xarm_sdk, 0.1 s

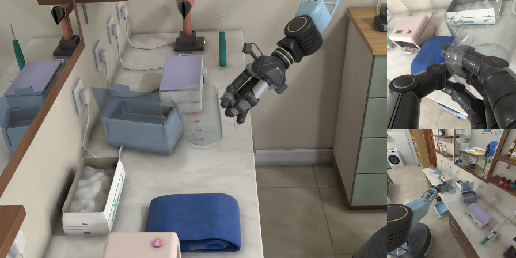R 711 46 209, 70 52 -49, 34 -84 -42, 0, tips 0 -6 173, 30 -6 174, 0 12 177, -30 -10 173. Camera 721 1110 872, 8 -83 -56, -100 -5 -6
arm.set_servo_cartesian([710.6, 46.1, 209.3, -139.9, -49.9, -10.9])
arm.set_gripper_position(0)
arm.move_thumb(0.0, -6.5, 173.1)
arm.move_index(30.3, -6.1, 173.8)
arm.move_middle(0.0, 11.7, 177.1)
arm.move_ring(-30.3, -10.1, 172.7)

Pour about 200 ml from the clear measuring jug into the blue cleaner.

arm.set_servo_cartesian([714.6, 101.5, 201.8, -139.0, -54.8, -13.1])
arm.set_gripper_position(3)
arm.move_thumb(0.0, 10.5, 163.1)
arm.move_index(30.3, -8.1, 172.8)
arm.move_middle(0.0, -10.3, 166.1)
arm.move_ring(-30.3, -5.0, 174.7)
